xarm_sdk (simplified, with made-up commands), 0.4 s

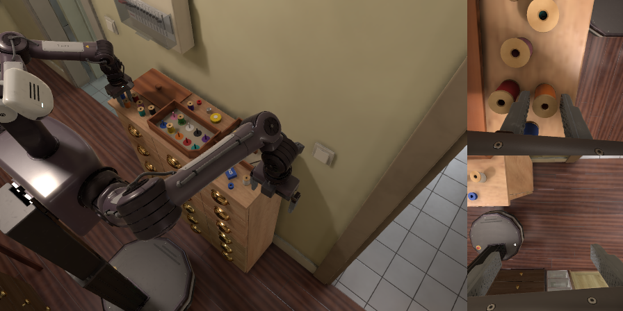R 348 -528 279, 0 0 -100, 0 -100 0, 110. L 487 322 31, 0 0 -100, -100 7 0, 37. Base. Camera -35 -699 1087, 44 35 -83, 59 -81 -2
right.set_servo_cartesian([348.3, -528.4, 279.5, -179.9, 0.1, 0.0])
right.set_gripper_position(850)
left.set_servo_cartesian([486.5, 322.4, 31.0, -180.0, -0.2, -94.2])
left.set_gripper_position(283)
base.move(0.0, 0.0, 0.0)

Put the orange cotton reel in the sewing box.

right.set_servo_cartesian([348.5, -528.3, 279.4, -179.8, 0.1, 0.0])
left.set_servo_cartesian([486.5, 322.7, 30.6, -180.2, -0.1, -94.2])
left.set_gripper_position(175)
